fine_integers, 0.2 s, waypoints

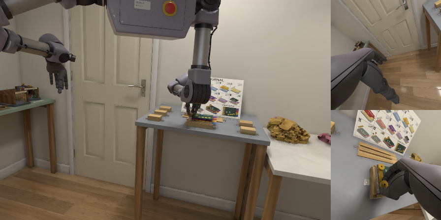R 363 -348 79, 0 1 -100, 47 -88 -1, 17, tips 15 30 124, 22 64 125, 5 62 124, -12 42 56, -28 40 51. L 291 343 216, 0 0 -100, -100 0 0, 96, tips 15 12 123, 26 -105 124, 5 -106 125, -16 -106 122, -40 -102 103. Base. Camera -815 146 400, 93 -26 -24, -26 -96 7
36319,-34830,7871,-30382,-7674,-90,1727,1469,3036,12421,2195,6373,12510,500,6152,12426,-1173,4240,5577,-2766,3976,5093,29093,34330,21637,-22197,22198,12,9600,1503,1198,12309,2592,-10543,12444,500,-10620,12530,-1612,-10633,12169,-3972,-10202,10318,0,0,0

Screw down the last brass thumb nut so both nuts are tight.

36442,-34960,7966,-31420,-272,-8,240,1700,4576,11969,2106,5577,12288,500,5644,12323,-1168,4294,5578,-2745,3983,5085,29124,34247,21614,-22208,22215,-6,9600,1500,1194,12310,2592,-10540,12445,500,-10616,12531,-1611,-10632,12169,-3972,-10201,10319,11,-6,0
